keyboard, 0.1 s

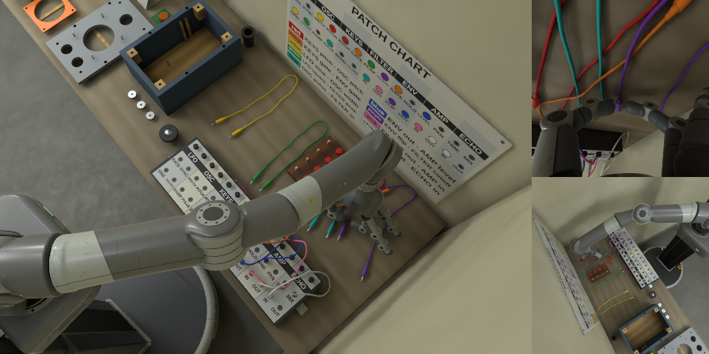R 195 1163 262, -11 94 -33, 88 -7 -48, 16, tips 0 -20 158, 30 125 157, 0 19 160, -30 122 159. Base. Camera 1184, -2 95 32, 100 2 0

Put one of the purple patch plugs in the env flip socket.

> a2 f4 s4
